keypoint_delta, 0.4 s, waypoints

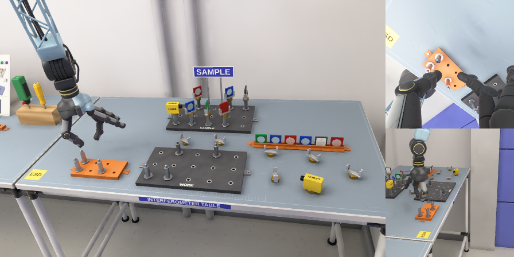R -434 619 1017, 6 100 3, 86 -7 50, 36, tips 0 -31 176, 30 124 157, 0 28 178, -30 124 157. Base. Camera 737, -5 52 85, 100 10 0

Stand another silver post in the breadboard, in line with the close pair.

R462512502496499498504499503t500500500i500500500m500500500r500500500
